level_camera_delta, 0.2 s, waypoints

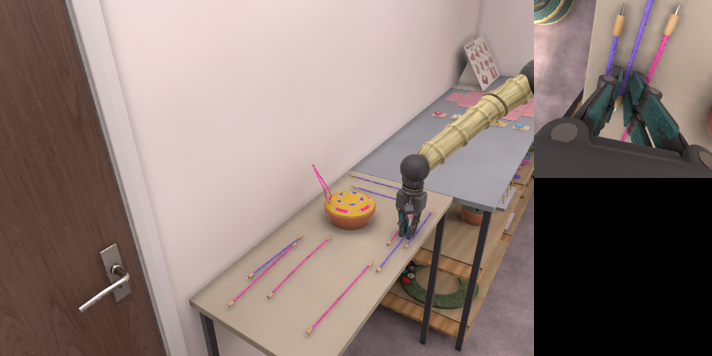R 404 829 1104, -1 100 -1, -77 0 64, 13. Base. Camera 847, -4 48 88, 100 8 0

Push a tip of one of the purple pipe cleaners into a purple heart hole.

R499507500499500501500 B500500500
